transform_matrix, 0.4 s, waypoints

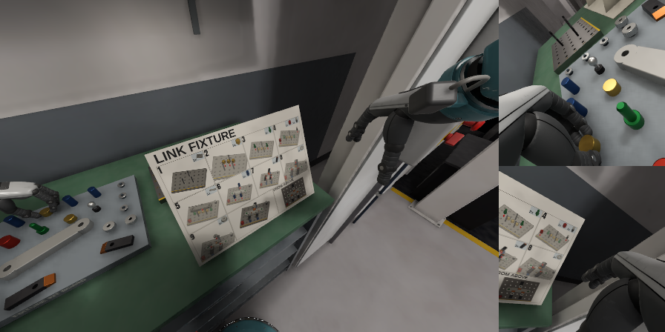R 405 -208 278, 0 0 -100, 100 0 0, 96, tips 15 -12 123, 21 106 124, 4 106 125. L 406 615 40, 0 0 -100, -69 73 0, 18, tips 15 -30 124, 21 -63 125, 4 -62 125. Base. Camera 162 2 476, 72 2 -69, 3 -100 0
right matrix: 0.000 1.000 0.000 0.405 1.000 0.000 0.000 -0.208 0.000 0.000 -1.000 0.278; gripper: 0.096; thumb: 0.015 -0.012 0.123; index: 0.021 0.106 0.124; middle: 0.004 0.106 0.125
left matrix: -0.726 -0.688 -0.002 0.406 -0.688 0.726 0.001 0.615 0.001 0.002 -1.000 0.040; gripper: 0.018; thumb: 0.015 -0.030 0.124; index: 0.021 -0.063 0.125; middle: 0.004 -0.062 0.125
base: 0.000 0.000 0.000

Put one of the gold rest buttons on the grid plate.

left matrix: -0.726 -0.688 -0.001 0.412 -0.688 0.726 0.001 0.605 0.000 0.001 -1.000 0.093; gripper: 0.003; thumb: 0.015 -0.037 0.123; index: 0.021 -0.060 0.124; middle: 0.004 -0.059 0.124
